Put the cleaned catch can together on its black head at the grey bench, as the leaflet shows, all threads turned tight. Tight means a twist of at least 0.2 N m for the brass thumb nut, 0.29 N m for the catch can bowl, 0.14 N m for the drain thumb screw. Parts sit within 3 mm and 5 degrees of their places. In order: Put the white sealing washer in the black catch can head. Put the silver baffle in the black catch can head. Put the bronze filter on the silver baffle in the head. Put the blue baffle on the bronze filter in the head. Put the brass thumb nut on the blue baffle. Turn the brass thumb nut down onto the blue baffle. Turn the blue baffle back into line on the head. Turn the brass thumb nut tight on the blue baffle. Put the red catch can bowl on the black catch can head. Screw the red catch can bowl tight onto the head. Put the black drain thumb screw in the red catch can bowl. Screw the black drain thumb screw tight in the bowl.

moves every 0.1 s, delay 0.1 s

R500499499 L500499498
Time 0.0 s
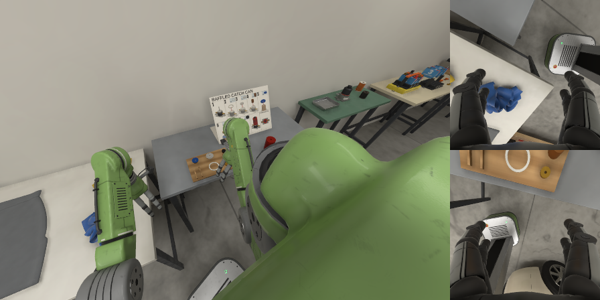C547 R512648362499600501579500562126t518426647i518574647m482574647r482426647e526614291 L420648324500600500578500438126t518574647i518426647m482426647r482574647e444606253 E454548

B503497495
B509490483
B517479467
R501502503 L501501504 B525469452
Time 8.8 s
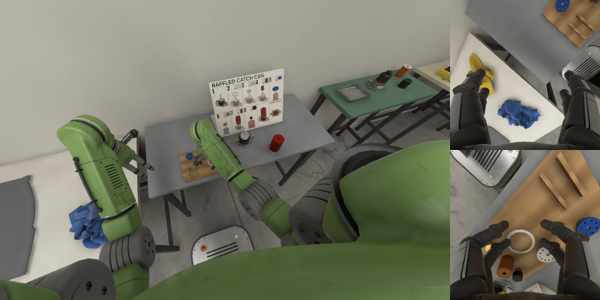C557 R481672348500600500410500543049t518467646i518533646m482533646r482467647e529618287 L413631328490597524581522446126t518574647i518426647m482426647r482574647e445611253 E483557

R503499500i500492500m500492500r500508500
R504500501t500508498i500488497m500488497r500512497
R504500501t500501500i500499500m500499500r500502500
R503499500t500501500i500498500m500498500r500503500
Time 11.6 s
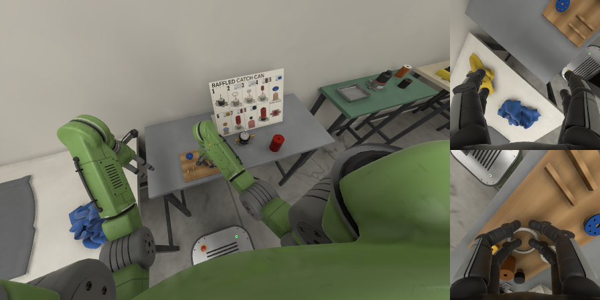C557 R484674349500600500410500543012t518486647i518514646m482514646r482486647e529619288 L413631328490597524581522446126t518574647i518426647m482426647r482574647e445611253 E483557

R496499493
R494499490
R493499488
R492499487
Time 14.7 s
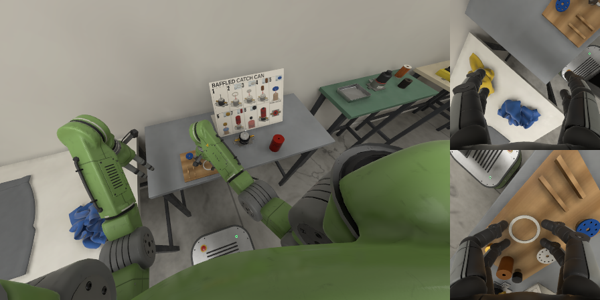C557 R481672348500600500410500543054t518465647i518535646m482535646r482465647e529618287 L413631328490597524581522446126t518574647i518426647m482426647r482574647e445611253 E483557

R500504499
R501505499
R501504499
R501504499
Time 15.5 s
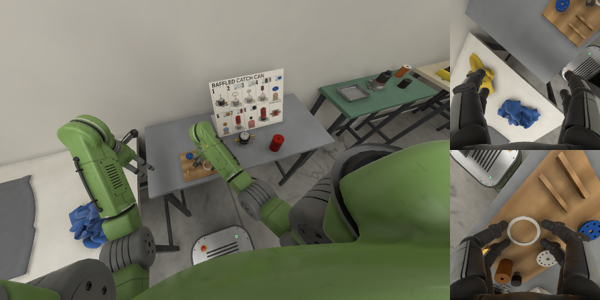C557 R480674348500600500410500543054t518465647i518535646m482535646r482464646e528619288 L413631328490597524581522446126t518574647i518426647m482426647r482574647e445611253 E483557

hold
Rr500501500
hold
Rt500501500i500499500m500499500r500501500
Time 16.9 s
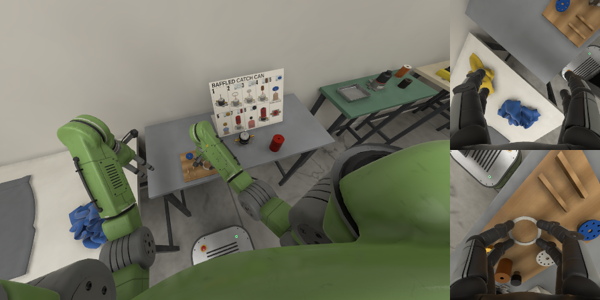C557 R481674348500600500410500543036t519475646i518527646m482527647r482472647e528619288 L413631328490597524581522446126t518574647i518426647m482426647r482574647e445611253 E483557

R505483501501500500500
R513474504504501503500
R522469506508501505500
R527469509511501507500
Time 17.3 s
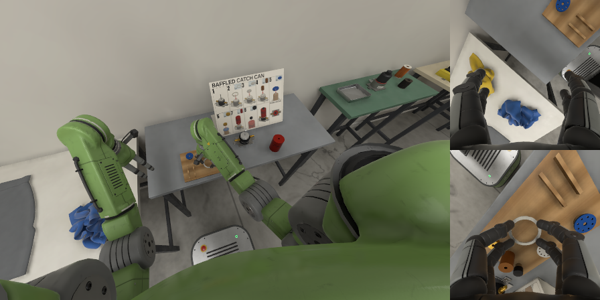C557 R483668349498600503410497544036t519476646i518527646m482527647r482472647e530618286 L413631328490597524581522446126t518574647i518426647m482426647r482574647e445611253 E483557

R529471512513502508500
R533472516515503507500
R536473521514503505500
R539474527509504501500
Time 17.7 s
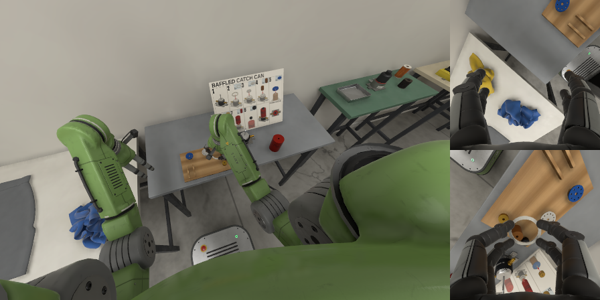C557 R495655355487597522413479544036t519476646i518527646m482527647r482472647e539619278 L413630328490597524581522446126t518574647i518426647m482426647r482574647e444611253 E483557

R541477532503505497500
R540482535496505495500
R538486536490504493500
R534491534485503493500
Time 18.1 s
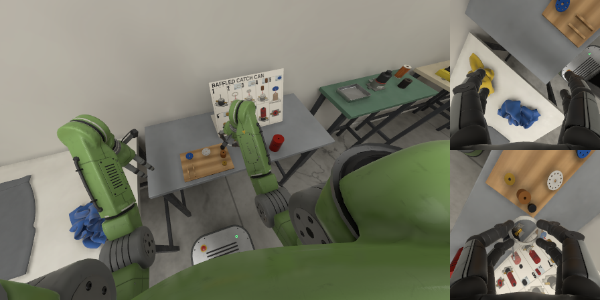C557 R512645369490596527415478548036t519476646i518527646m482527647r482472647e540616284 L413631328490597524581522446126t518574647i518426647m482426647r482574647e444611253 E483557

R530496531484502495500
R527503528486502496500e501471544 Le500501500
R524511524489501497500
R516520514494501498500
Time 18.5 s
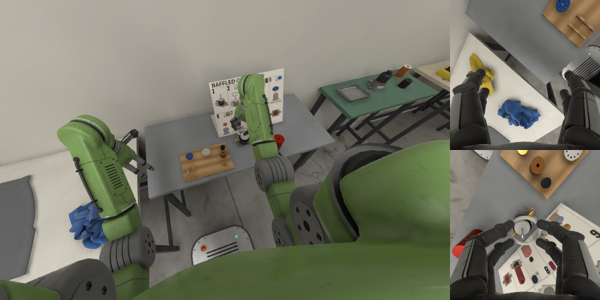C557 R525644382499600506416496554036t519476646i518527646m482527647r482472647e539603305 L413631328490597524581522446126t518574647i518426647m482426647r482574647e445611252 E483557

R508526505
R502523500
R500516498
R499509498
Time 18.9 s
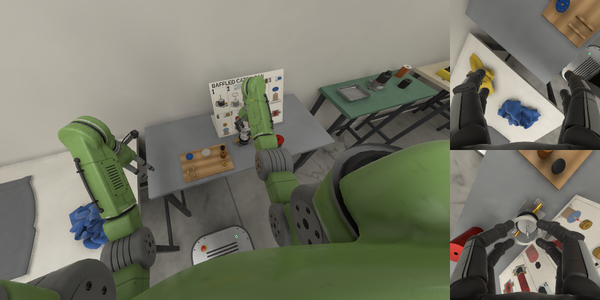C557 R530654386500600500416500555036t519476646i518527646m482527647r482472647e540605311 L413631328490597524581522446126t518574647i518426647m482426647r482574647e444612252 E483557

R500505499500500500500
hold
hold
hold
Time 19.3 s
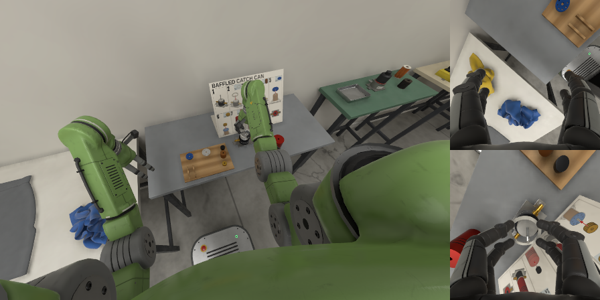C557 R530657386500600500416500555036t519476646i518527646m482527647r482472647e540606311 L413631328490597524581522446126t518574647i518426647m482426647r482574647e445612253 E483557

hold
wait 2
R499499499
hold
hold
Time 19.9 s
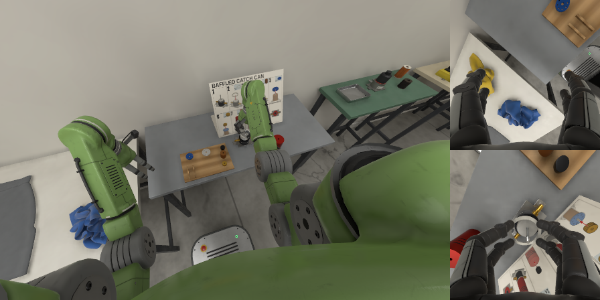C557 R530657386500600500416500555036t519476646i518527646m482527647r482472647e540606311 L413631328490597524581522446126t518574647i518426647m482426647r482574647e445612253 E483557

R500499498
hold
R500499499
R500499501
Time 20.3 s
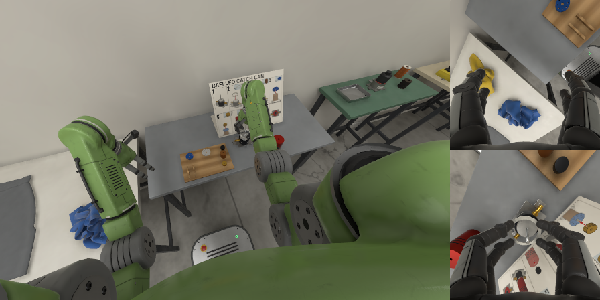C557 R529657386500600500416500555036t519476646i518527646m482527647r482472647e540606310 L413631328490597524581522446126t518574647i518426647m482426647r482574647e445612252 E483557

R500499503
R500499504
R501499504
R501502502
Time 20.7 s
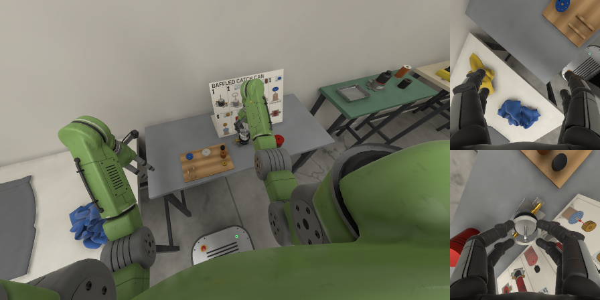C557 R529656388500600500416500555036t519476646i518527646m482527647r482472647e540606312 L413631328490597524581522446126t518574647i518426647m482426647r482574647e445612252 E483557

R500504500
R500505499
R500504499
R500505499
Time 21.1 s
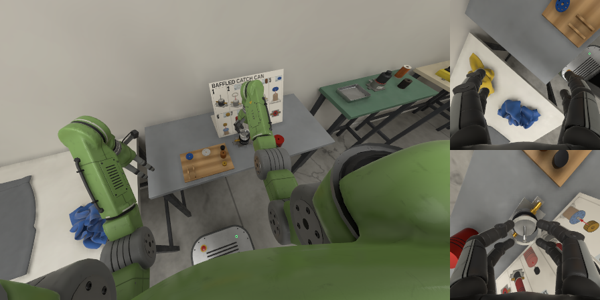C557 R529659388500600500416500554036t519476646i518527646m482527647r482472647e540606312 L413631328490597524581522446126t518574647i518426647m482426647r482574647e445612252 E483557

R500505499
R500505499
R501504499
R501505499
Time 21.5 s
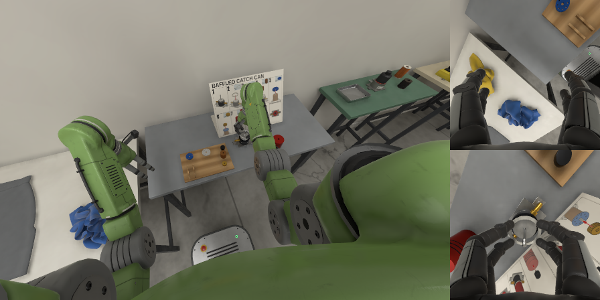C557 R529661388500600500416500555036t519476646i518527646m482527647r482472647e540607312 L413631328490597524581522446126t518574647i518426647m482426647r482574647e445612252 E483557

R500505499
R500504499
R500503499
R500503499
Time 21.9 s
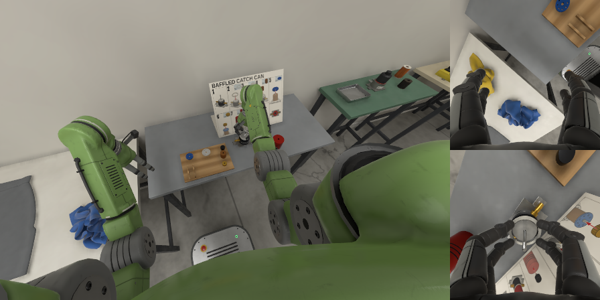C557 R530663388500600500416500555036t519476646i518527646m482527647r482472647e540609312 L413631328490597524581522446126t518574647i518426647m482426647r482574647e444612252 E483557

R500503498
R500503498
R500504499
R500505499
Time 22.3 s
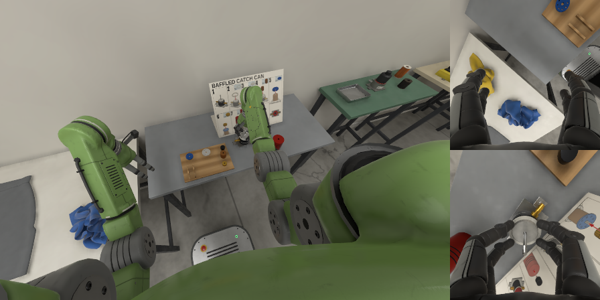C557 R530665388500600500416500555036t519476646i518527646m482527647r482472647e540609312 L413631328490597524581522446126t518574647i518426647m482426647r482574647e444612252 E483557

R500504499
R500502499
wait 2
Rr500517495
Rt500502501i500492499m500491499r500509499
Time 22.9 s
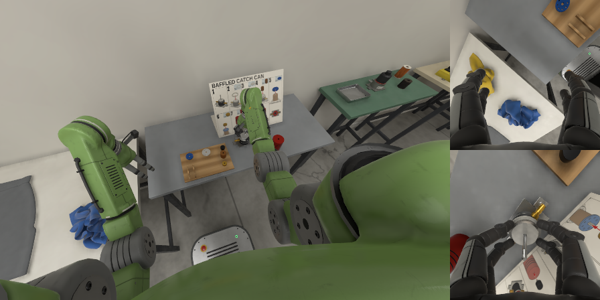C557 R529666388500600500416500555036t519475646i518527646m482527647r482472647e540610312 L413631328490597524581522446126t518574647i518426647m482426647r482574647e444612253 E483557

Rt500483505i500509503m500512504r500489504
Rt500465504i500529504m500529504r500472504
Rt499456501i500546500m500546500r500456500
Rt499466496i500539497m500537496r500463496
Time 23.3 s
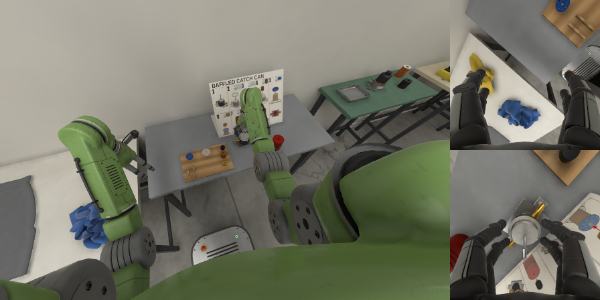C557 R529666388500600500416500555073t519453651i518542651m482543651r482457651e540610312 L413631328490597524581522446126t518574647i518426647m482426647r482574647e445612253 E483557

Rm500523495r500477495
Rt500493497i500509497
Rt500497499
hold
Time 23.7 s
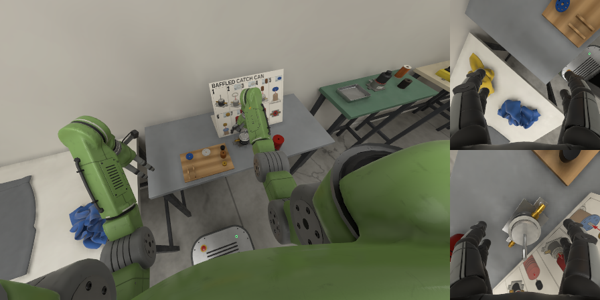C557 R529667388500600500416500555126t518427647i518573647m482573647r482427647e540610312 L413631328490597524581522446126t518574647i518426647m482426647r482574647e444612252 E483557

Ri500501500
R500498499t500506500i500497500m500497500r500503500
R499492498t500512500i500491500m500491500r500508500
R497486497502500500500t500512500i500488500m500488500r500512500
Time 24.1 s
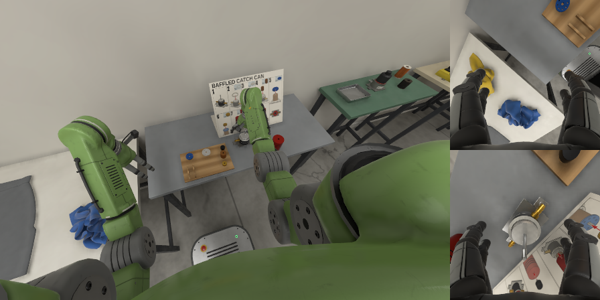C557 R529666388500600500416500555126t518429647i518572647m482572647r482428647e540610312 L413631328490597524581522446126t518574647i518426647m482426647r482574647e445612252 E483557

R491483495504501501500t500509500i500488500m500489500r500511500
R484485491506502502500t500506500i500489500m500489500r500511500
R479487490509503502500t500505500i500488500m500489500r500511500
R476489489512503503500t500505500i500488500m500489500r500511500
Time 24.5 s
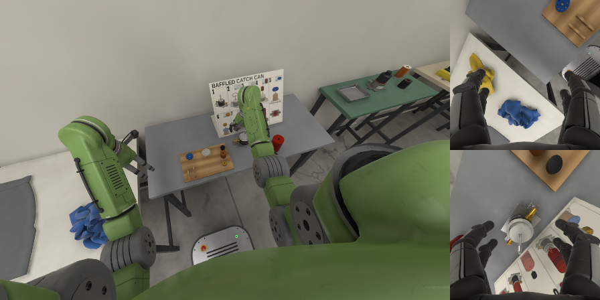C557 R524660386499600507417495556100t518441647i518557647m482558647r482442647e539611308 L413631328490597524581522446126t518574647i518426647m482426647r482574647e444612252 E483557

R473491487513503505500t500506500i500488500m500489500r500511500
R471493486513504506500t500507500i500488495m500488496r500511497e498514470 Le500501501
R468496485511506507500t500507500i500488490m500488492r500511493
R464497484509507508500t500508500i500488485m500488487r500512488
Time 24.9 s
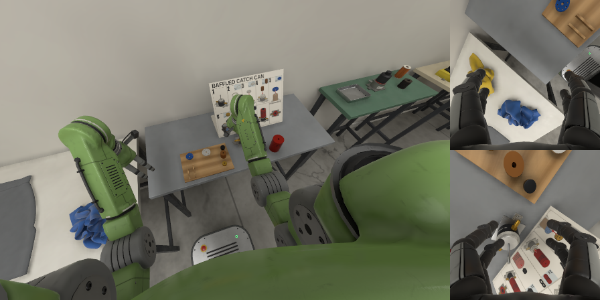C557 R512656382493596526422478558077t518449647i518542645m482544645r482456646e538617296 L413631328490597524581522446126t518574647i518426647m482426647r482574647e445612253 E483557

R460500482504508508500t500508496i500490488m500488487r500512486
R456502481498509507500t500509493i500497493m500496493r500509490
R459505482492509504500t500509490i500497498m500497496r500503495
R464507485488507500500t500511487m500498498r500502498
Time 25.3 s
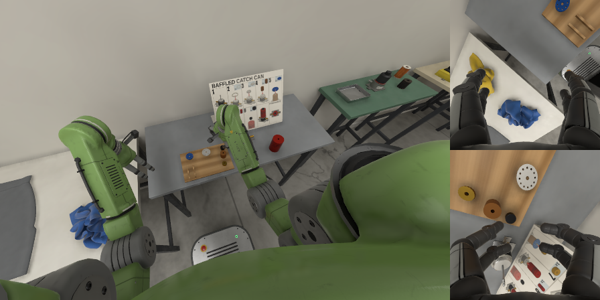C557 R495657374487595530432469567056t518460642i518531631m482531632r482470631e535621289 L413631328490597524581522446126t518574647i518426647m482426647r482574647e444612253 E483557

R470509487486505497500t500509494i500497499m500498498
R474511489486504496500t500503502i500493498m500494498r500506498
R478514490488504495500t500498501i500500499m500499500r500501500
R482515491490503495500t500501495i500501500r500499500
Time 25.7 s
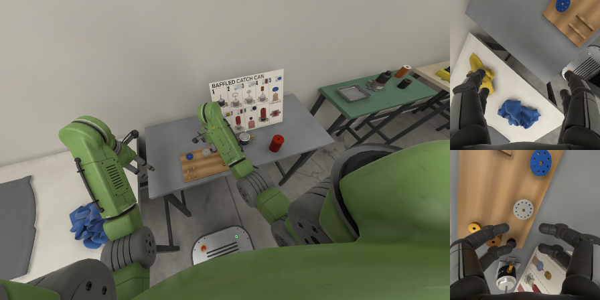C557 R482662368493599511437487577043t518468637i518527630m482528630r482472630e527617296 L413632328490597524581522446126t518574647i518426647m482426647r482574647e445612253 E483557

R486516493492502496500t500503494m500502501
R490515495494501497500t500502498i500497499m500497499r500503499
R495513497497501499500t500499500i500501500m500501500r500499500
R498510498499501500500t500501499
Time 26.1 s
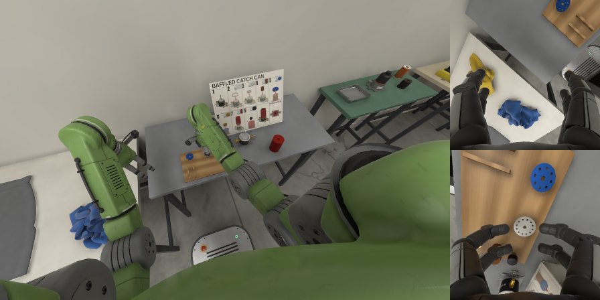C557 R477669366500600501439500579042t518470632i518528630m482528630r482472630e521614302 L413631328490597524581522446126t518574647i518426647m482426647r482574647e445612253 E483557

R500505499i500502501r500498501
R501502499500500500500
hold
hold
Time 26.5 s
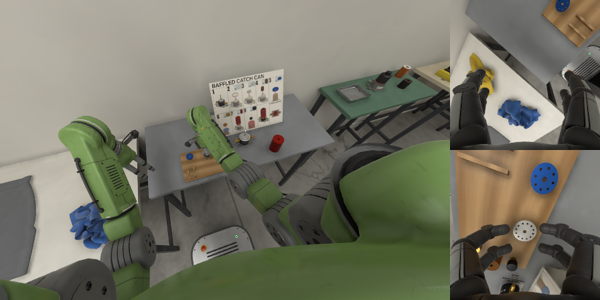C557 R476671365500600500440500580043t518471630i518529630m482529630r482471630e520615302 L413631328490597524581522446126t518574647i518426647m482426647r482574647e445612253 E483557

hold
hold
hold
R501499500
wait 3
R502506499
R502512500
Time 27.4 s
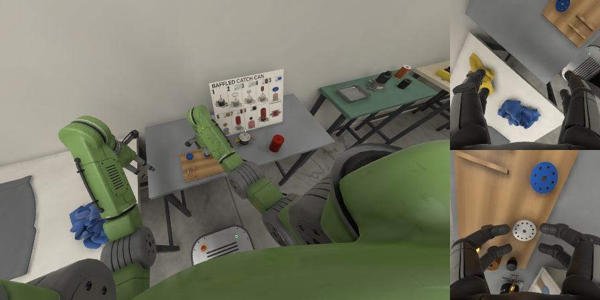C557 R476671366500600500440500580043t518471630i518529631m482529630r482471631e520615302 L413631328490597524581522446126t518574647i518426647m482426647r482574647e445612253 E483557

R502514500
R501512500t500503500i500497500m500497500r500503500
R501508499i500497499m500497499r500503499
R500503498t500505499i500494498m500494498r500506498
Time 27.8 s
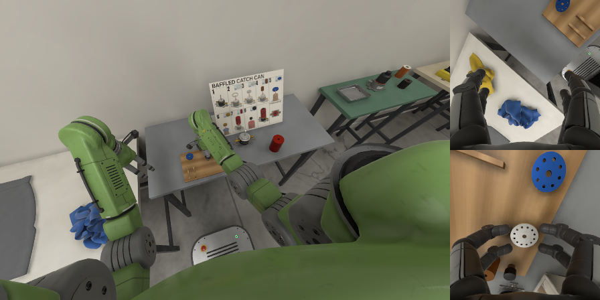C557 R477677366500600500440500580040t518472630i518528631m482528630r482472631e521617302 L413631328490597524581522446126t518574647i518426647m482426647r482574647e445612253 E483557

Rt500499500i500499500m500499500r500501500
R501500499t500501499i500497499m500497499r500503499
Rt500500501i500499501m500499501r500501501
Rt500504501i500496501m500496501r500504501
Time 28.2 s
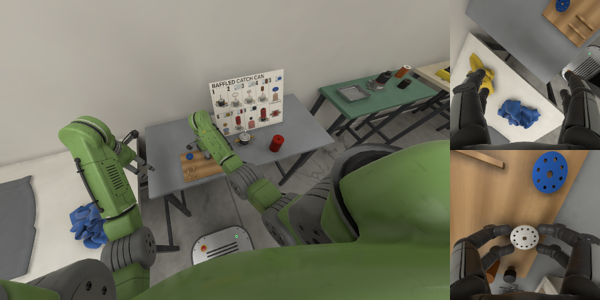C557 R477677366500600500440500580035t518474630i518525630m482525629r482475630e521618302 L413631328490597524581522446126t518574647i518426647m482426647r482574647e445612253 E483557

Rt500504501i500496501r500504501
Rt500505500i500496501m500496501r500504501
Ri500501500m500495500r500499500
Rt500500499i500497499m500497499r500503499
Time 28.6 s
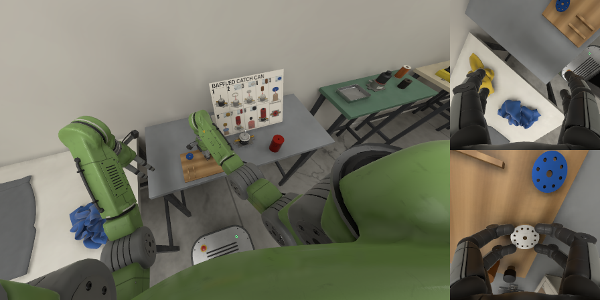C557 R477677366500600500440500580029t518478631i518522631m482522631r482478631e521617302 L413631328490597524581522446126t518574647i518426647m482426647r482574647e445612253 E483557

Rt500501498i500493497m500495497r500506497
Ri500493497
Ri500495498m500497498r500505498
Ri500497499
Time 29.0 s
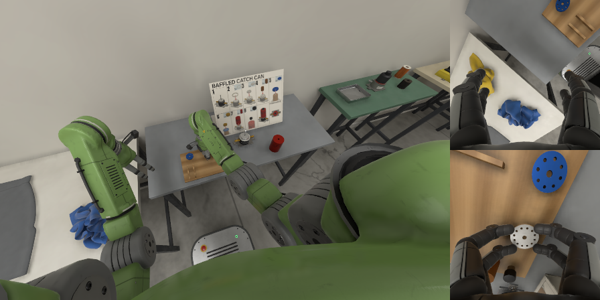C557 R477677366500600500440500580027t518477630i518521630m482520630r482479630e521617302 L413631328490597524581522446126t518574647i518426647m482426647r482574647e445612253 E483557

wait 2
R503492500
R507483501501500501500
R514475503505500503500
R521472505509500505500
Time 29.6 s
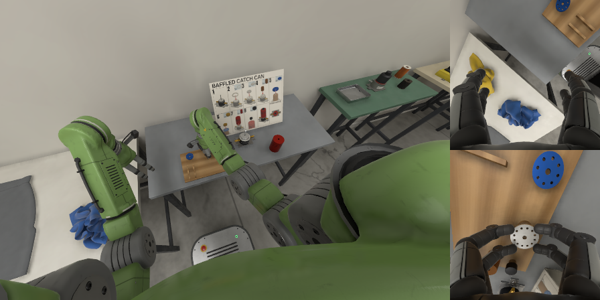C557 R479673366499600501440498580027t518477630i518521630m482520630r482479630e522617302 L413632328490597524581522446126t518574647i518426647m482426647r482574647e445612252 E483557

R525472507513500507500
R527474509515500508500
R531475511516500506500
R536474513515500504500
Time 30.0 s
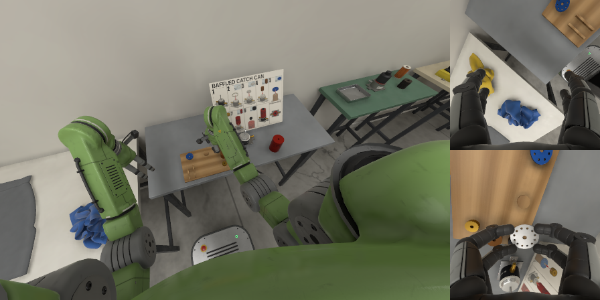C557 R489661371488597521441476577027t518477630i518521630m482520630r482479630e530621294 L413631328490597524581522446126t518574647i518426647m482426647r482574647e444612253 E483557

R544474517509501501500
R548477520502501497500
R547482521494501494500
R542488519488501492500
